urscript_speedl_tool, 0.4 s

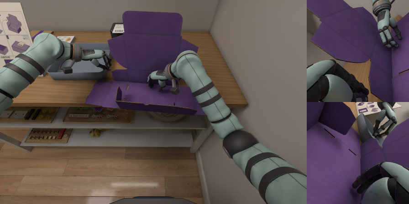R 11 427 410, -6 99 13, -86 -11 49, 31, tips 13 18 105, 18 61 105, 4 61 106. L -198 371 477, 33 93 17, -83 37 -42, 0, tips 11 -34 104, 18 -40 105, 3 -41 105. Base. Head 0 40. Camera 1285, 0 79 61, 100 0 0

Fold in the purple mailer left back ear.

speedl(in_tool([-0.001, 0.000, 0.001, 0.00, 0.00, 0.00]), a=5) # right
rq_move(152) # right
set_thumb([-0.002, -0.001, 0.001]) # right
set_index([0.000, 0.000, 0.000]) # right
set_middle([0.000, 0.000, 0.000]) # right
speedl(in_tool([0.008, -0.015, 0.098, -0.05, 0.01, -0.01]), a=5) # left
rq_move(255) # left
set_thumb([0.000, 0.000, 0.000]) # left
set_index([0.000, 0.000, 0.000]) # left
set_middle([0.000, 0.000, 0.000]) # left
set_base([0.000, 0.000, 0.000])
set_head([0.00, 0.00])
